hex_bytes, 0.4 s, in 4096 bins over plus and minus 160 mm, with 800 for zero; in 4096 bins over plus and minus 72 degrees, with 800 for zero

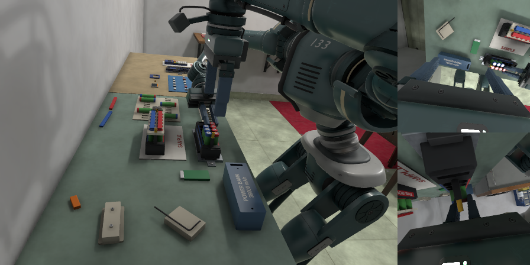R 76 342 735, 25 49 -83, 96 0 28, 17. L 50 178 499, 0 100 0, -12 0 99, 110. Base. Camera 417, 5 46 89, 99 -11 0

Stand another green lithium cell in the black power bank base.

8008008008038017FAB58800800800800800800000800800800
